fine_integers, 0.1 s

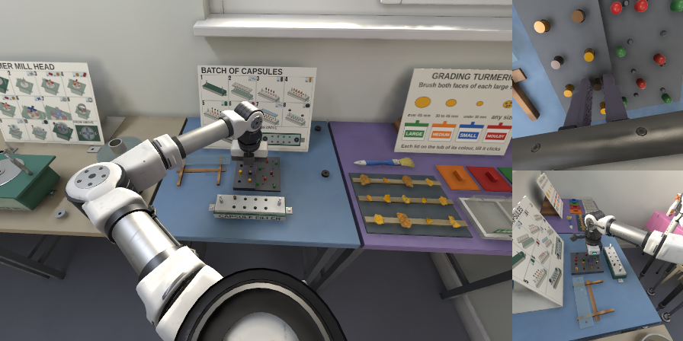R 726 46 32, 0 0 -100, -1 -100 0, 15. Base. Camera 248 4 594, 65 3 -76, 5 -100 0
72568,4605,3233,31391,-119,13,1501,0,0,0

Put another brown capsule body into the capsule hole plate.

72571,4606,3325,31388,-120,13,901,0,0,0
